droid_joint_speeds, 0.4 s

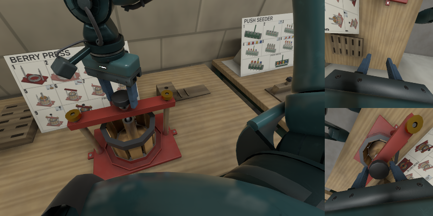R joints 137 22 -121 110 -51 69 119, 375 -67 241, 0 0 -100, 77 64 0, 60. L joints 112 56 -90 93 104 -107 -65, 459 309 289, 1 -1 -100, -97 25 -1, 44. Torso joints 358. Base. Head -28 47. Camera 99 -37 485, 60 -32 -73, -47 -88 0

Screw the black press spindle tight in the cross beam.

[-0.31, 0.14, 0.35, 0.01, -0.28, 0.26, -1.90, 0.45, 0.00, 0.00, 0.00, 0.00, 0.00, 0.00, 0.00, 0.60, 0.001, 0.000, 0.000, 0.000, 0.00, 0.00]
